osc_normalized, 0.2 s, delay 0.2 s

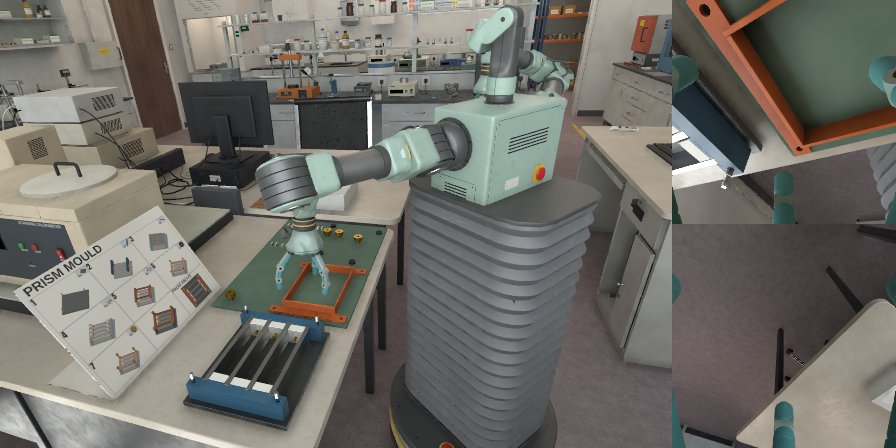R 284 -300 373, 0 0 -100, 72 70 0, 142, tips 0 -82 147, 71 41 147, -71 41 147. L 206 472 87, -10 11 -99, 66 -74 -15, 126, tips 0 71 147, 61 -35 147, -61 -35 146. Base. Camera -598 861 692, 76 -47 -44, -55 -84 -6

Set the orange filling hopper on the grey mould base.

[0.000, 0.000, 0.000, 0.000, 0.000, 0.000, -1.00, 0.000, 0.000, 0.000, 0.000, 0.000, 0.000, 0.000, 0.000, 0.000, 0.080, -0.068, -0.016, -0.054, -0.001, -0.582, -0.77, 0.000, 0.000, 0.000, 0.000, 0.000, 0.000, 0.000, 0.000, 0.000, 0.000, 0.000, 0.000]
